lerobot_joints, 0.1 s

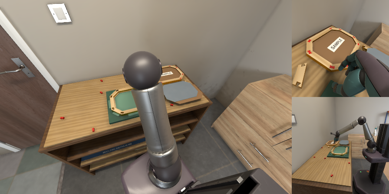R joints 0 29 -22 91 -37 40 105, 589 -252 92, 32 -5 -95, -2 -100 4, 20, tips 15 22 124, 16 71 125, 6 43 74, -10 40 66, -21 39 59. Torso joints 537. Base. Camera 11 114 603, 59 -34 -73, -49 -87 0
{"j1.pos": -0.1, "j2.pos": 28.5, "j3.pos": -21.7, "j4.pos": 91.0, "j5.pos": -37.2, "j6.pos": 40.1, "j7.pos": 104.9, "grip.pos": 21, "thumb_x.pos": 15.1, "thumb_y.pos": 22.1, "thumb_z.pos": 124.0, "index_x.pos": 15.6, "index_y.pos": 71.3, "index_z.pos": 125.5, "middle_x.pos": 6.2, "middle_y.pos": 43.2, "middle_z.pos": 74.4, "ring_x.pos": -9.5, "ring_y.pos": 40.2, "ring_z.pos": 66.0, "little_x.pos": -21.0, "little_y.pos": 39.5, "little_z.pos": 59.1, "t1.pos": 537.0, "forward.pos": 0.0, "left.pos": 0.0, "turn_left.pos": 0.0}

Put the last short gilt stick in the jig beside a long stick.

{"j1.pos": 17.3, "j2.pos": 27.5, "j3.pos": -6.4, "j4.pos": 89.6, "j5.pos": -29.3, "j6.pos": 27.7, "j7.pos": 69.0, "grip.pos": 21, "thumb_x.pos": 15.3, "thumb_y.pos": 22.0, "thumb_z.pos": 124.0, "index_x.pos": 15.5, "index_y.pos": 71.3, "index_z.pos": 125.4, "middle_x.pos": 6.2, "middle_y.pos": 43.3, "middle_z.pos": 74.6, "ring_x.pos": -9.6, "ring_y.pos": 40.2, "ring_z.pos": 65.4, "little_x.pos": -20.9, "little_y.pos": 39.9, "little_z.pos": 58.4, "t1.pos": 536.9, "forward.pos": 0.1, "left.pos": 0.2, "turn_left.pos": 0.0}
